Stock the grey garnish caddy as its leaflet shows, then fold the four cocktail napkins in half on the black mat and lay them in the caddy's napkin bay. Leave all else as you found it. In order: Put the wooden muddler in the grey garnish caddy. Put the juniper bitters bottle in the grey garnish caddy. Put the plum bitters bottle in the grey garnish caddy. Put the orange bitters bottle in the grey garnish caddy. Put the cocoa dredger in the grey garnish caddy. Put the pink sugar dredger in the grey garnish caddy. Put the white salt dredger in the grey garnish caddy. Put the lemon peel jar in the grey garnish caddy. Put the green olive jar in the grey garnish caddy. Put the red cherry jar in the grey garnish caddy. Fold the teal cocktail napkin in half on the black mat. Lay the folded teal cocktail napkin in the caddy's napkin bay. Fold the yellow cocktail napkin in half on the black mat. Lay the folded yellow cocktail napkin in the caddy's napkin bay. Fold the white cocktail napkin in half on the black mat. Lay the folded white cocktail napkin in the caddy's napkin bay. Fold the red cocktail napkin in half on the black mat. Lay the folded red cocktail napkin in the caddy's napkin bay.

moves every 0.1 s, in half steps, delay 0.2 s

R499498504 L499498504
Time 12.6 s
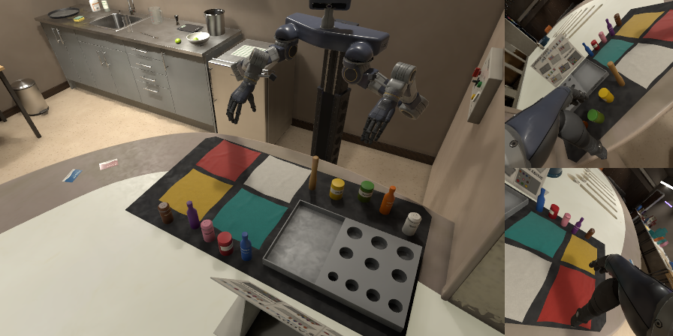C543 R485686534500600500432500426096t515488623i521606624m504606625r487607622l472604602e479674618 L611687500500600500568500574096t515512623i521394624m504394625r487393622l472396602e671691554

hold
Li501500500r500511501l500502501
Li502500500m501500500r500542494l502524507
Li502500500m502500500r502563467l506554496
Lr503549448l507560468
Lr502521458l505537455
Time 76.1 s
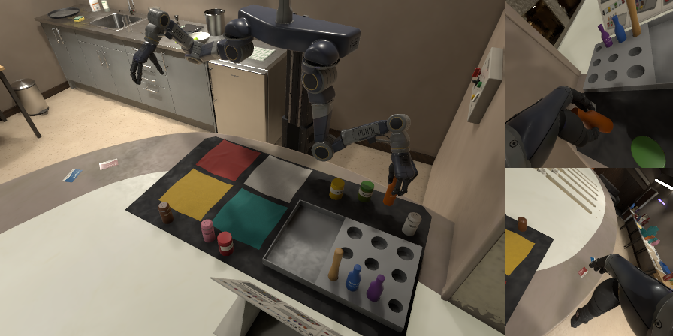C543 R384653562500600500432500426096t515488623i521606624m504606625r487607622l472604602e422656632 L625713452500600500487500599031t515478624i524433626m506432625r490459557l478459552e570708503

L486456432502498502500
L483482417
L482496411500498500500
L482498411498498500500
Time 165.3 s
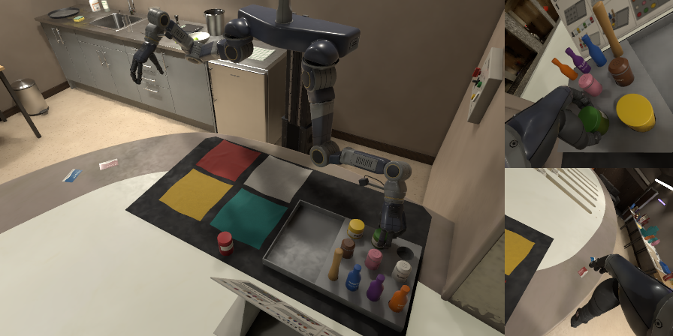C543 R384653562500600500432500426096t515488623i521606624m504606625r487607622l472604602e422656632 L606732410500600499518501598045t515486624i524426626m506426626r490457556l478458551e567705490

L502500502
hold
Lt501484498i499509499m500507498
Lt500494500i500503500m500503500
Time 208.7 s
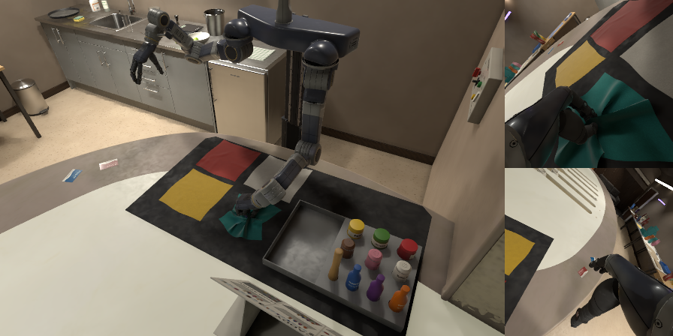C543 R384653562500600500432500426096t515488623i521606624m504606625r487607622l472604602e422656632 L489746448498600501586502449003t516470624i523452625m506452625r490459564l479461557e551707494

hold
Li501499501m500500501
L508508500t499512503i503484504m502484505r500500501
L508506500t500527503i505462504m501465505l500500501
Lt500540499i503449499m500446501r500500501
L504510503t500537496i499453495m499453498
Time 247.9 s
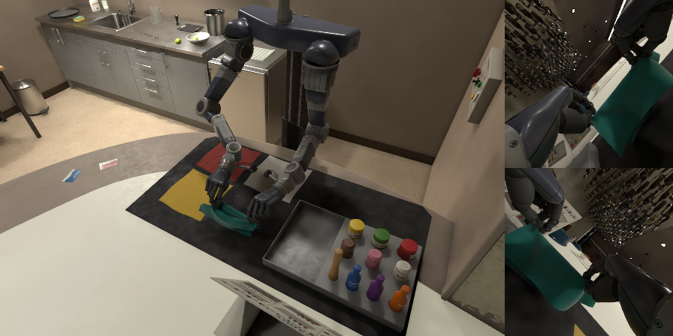C543 R460726443466571438492433427000t515556618i527556626m504542619r490543556l478542551e442695563 L497726422464571439559567545000t517442617i525440625m505460618r490457556l478458551e565709533

R515520529 L515518529
R515518529 L515518529498502502500
R515516529e505508517 L515518529
R515516529e503508517 L515516529
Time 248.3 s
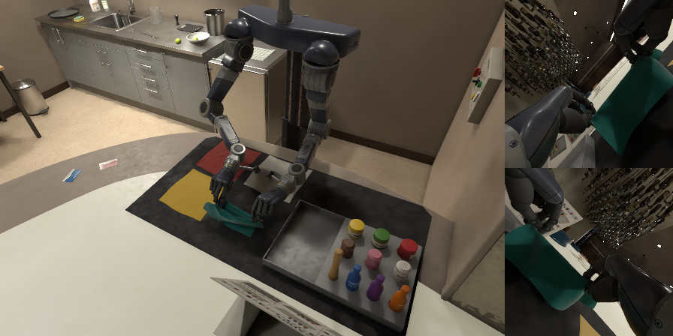C543 R463731449466570437493431428000t515556618i527556626m504542619r490543556l478542551e444699568 L501731427465570438558568544000t517442617i525440625m505460618r490457556l478458551e568707539

R515516529 L515516529
R515516529 L515514529
R517514530 L515514529
R517514530 L517516530
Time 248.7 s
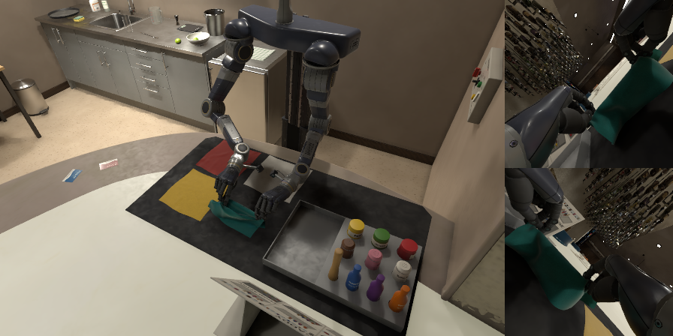C543 R466735455466570437493431428000t515556618i527556626m504542619r490543556l478542551e446701573 L504734433464569437558569543000t517442617i525440625m505460618r490457556l478458551e569705545

R517514530 L516516532
R517514530 L516514532
R517514530 L517512530
R516512532 L517512530
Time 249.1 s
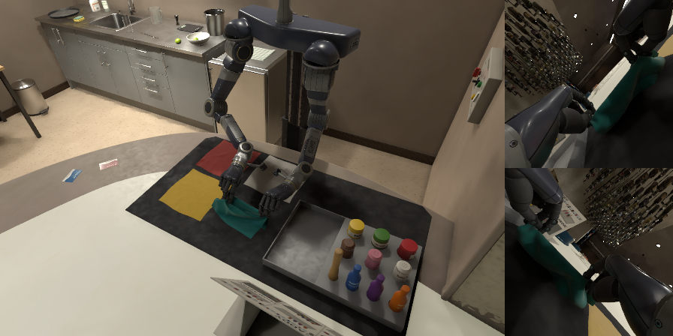C543 R470738461466570437493431428000t515556618i527556626m504542619r490543556l478542551e449703579 L508738440464569437558569543000t517442617i525440625m505460618r490457556l478458551e568702553

R514510531 L515512529
R512510525 L514510525
R509508518 L509506518e508492512
R506504509 L506502509
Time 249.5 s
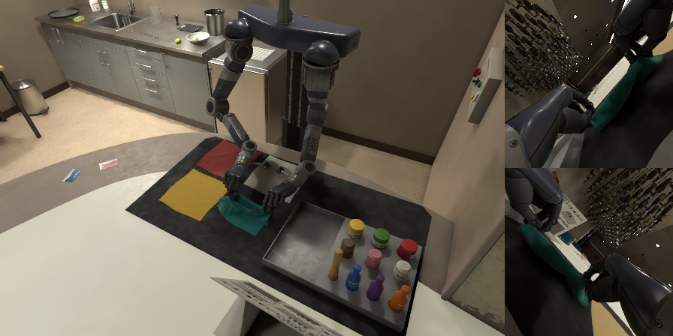C543 R473741467466570437493431428000t515556618i527556626m504542619r490543556l478542551e449704582 L511741446464569437558569543000t517442617i525440625m505460618r490457556l478458551e567699557

hold
hold
hold
hold
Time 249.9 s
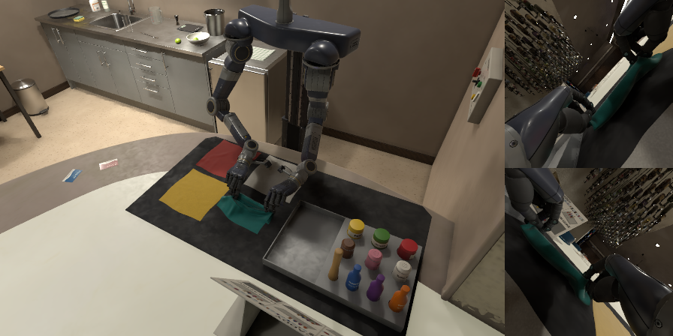C543 R474742469466570437493431428000t515556618i527556626m504542619r490543556l478542551e450704584 L512742448464569438558569543000t517442617i525440625m505460618r490457556l478458551e568698558

Ri493482492 Lt502488493i496517494
Rt502504497i495489495m501503501r500499502l501500501 Lt500499499i497510496m500495502r500501502l501501501
Rt501482505i498503499m501516505r500498506l500499503 Lt499520506i499499499m500479506r500501504l500501503
Rt501473507i499514500m501524506l501497506 Lt498533507i500490500m500472506r500503507l501503506
Rt499464508i499514500m501525506r500499507l501498507 Lt498532507i500489501m501478505r500502507l501502506
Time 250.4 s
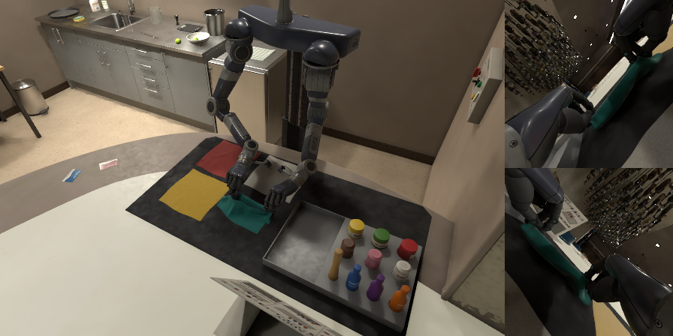C543 R474742469466570437493431428000t516556617i526558626m505543619r490542559l478541552e450704584 L512742448464569437558569543000t517445618i524439625m505454620r490458558l478459553e568698558

Rt497464505i498511499m502527505r500499505 Lt498523503m502485502
Rt499486501i499504500m501511501r500499503l500500502 Lt499509501m501494501
Rt499498500i499500500m501503500r500500501l500500501 Lr500500502l500500501
Ri500498500m500498500 Ll500500501
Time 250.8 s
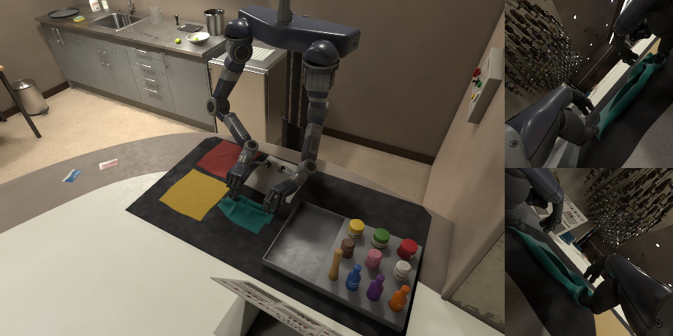C543 R474742469466570437493431428037t516520625i524573625m506572626r490540565l479539559e450704583 L512742448464569438558569543033t515477624i524429626m506430625r490460564l479461558e568698558

hold
Rt500501500
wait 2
R504494509 L504496509
R507490516 L508490514502498498500e517490509
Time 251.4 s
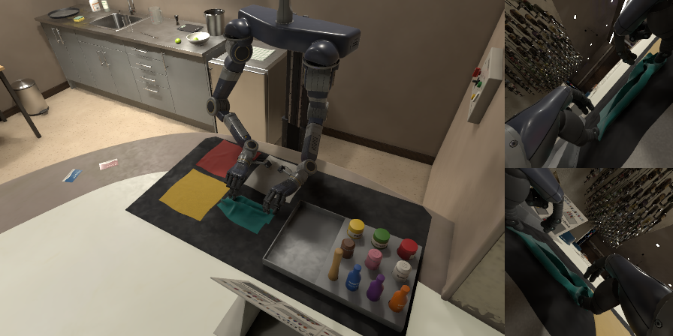C543 R474742469466570437493431428035t515522625i523571625m506572626r490540566l479539560e450704583 L512742448464569438558569543035t515478625i524429626m506429625r490460566l479461559e568698558

R508484520502502498500 L512484521504498499500e523484517
R514480525 L515482527504498499500e521480520
R515478527502502498500 L517480528504498499500e520478524
R513478527505502497500 L516478525506498499500
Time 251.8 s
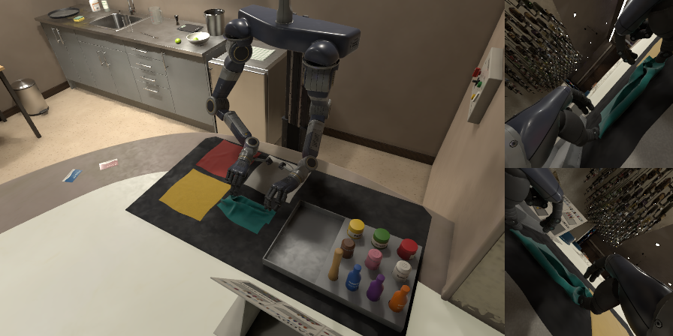C543 R476739473466571438492432427035t515522625i523571625m506572626r490540566l479539560e449704586 L514739452465571439558567545035t515478625i524429626m506429625r490460566l479461559e572695562

R509476518511500494500 L509478518511500494500e557480499
R502476509516500493500 L504480509516500491500e597484469
R502482500514500492500 L504486503516500493500e617486441
R501488496511500494500 L503488496511498494500e617486418
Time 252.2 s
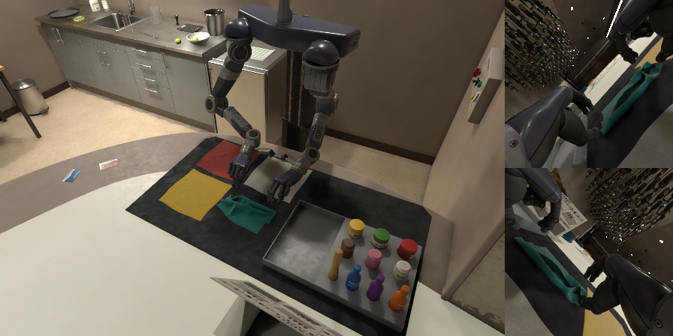C543 R478735477468575442489437423035t515522625i523571625m506572626r490540566l479539560e448704588 L516735456468576444560562550035t515478625i524429626m506429625r490460566l479461559e578691564

R501490496511500496500 L501486496509500496500e609482398
R498488498509500494500 L498486498509500496500e599474382
R496488497509500494500 L495484495509500494500e582470367
R493482495516500491500 L491482492514500490500e564466355
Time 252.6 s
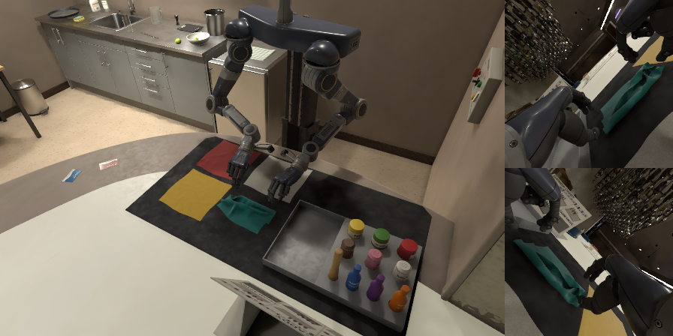C543 R478732476472582450486444418035t515522625i523571625m506572626r490540566l479539560e448704588 L517733455471582451562555556035t515478625i524429626m506429625r490460566l479461559e604688546

R491478492521502488500 L492480490519500487500
R494476491523500488500 L492478490523500486500
R494478489525500488500 L493478493525500486500
R494478491521500488500 L496484497523500488500e500426347
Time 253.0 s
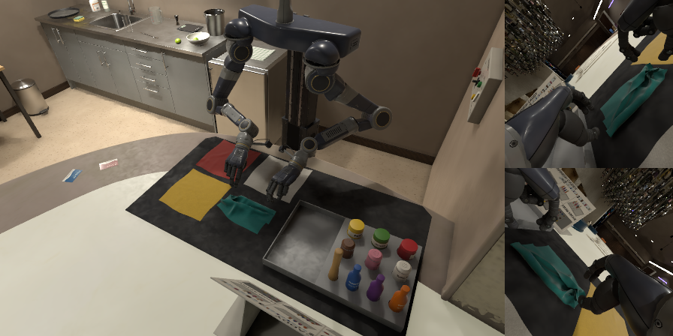C543 R477729475478589461482457412035t515522625i523571625m506572626r490540566l479539560e449704585 L516729453478590462566543562035t515478625i524429626m506429625r490460566l479461559e618680516

R495482495516500489500 L494484497514500490500e486404339
R494484497514500490500 L493486497e482436401
R496488497511500494500 Le490480468
L501498506500500500500
